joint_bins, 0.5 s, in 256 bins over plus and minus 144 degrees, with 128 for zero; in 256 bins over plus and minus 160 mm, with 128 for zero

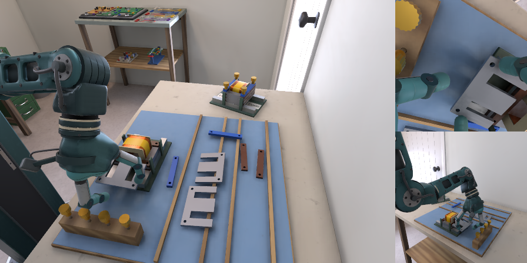R joints 2 4 97 -33 -97 -98, 403 -51 66, 0 12 -99, -3 99 12, 74, tips 0 -23 147, 49 28 152, -49 28 153. Torso joints 796. Base. Camera 665 -288 455, -21 74 -64, 97 25 -3

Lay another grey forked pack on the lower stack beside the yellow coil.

128 129 127 128 128 128 101 128 128 128 128 128 128 128 128 128 128 128 128 128
